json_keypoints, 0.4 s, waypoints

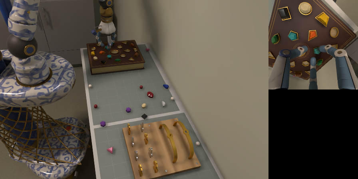R 359 284 85, 0 0 -100, -41 91 0, 38, tips 0 -27 147, 24 14 146, -23 13 147. Base. Camera 545 -653 711, -1 70 -72, 99 8 7
{"arm": {"points": [359.4, 283.2, 205.5, 371.2, 257.4, 85.3, 347.5, 310.1, 85.6], "thumb": [0.0, -26.7, 146.5], "index": [24.3, 13.9, 146.2], "middle": [-22.5, 13.0, 146.9]}, "base": [0.0, 0.0, 0.000]}

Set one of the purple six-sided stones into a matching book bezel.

{"arm": {"points": [424.1, 133.6, 215.6, 436.4, 105.5, 95.6, 411.8, 161.6, 95.5], "thumb": [0.0, -27.8, 146.5], "index": [24.6, 14.8, 146.2], "middle": [-24.5, 14.0, 146.9]}, "base": [0.0, 0.1, 0.000]}
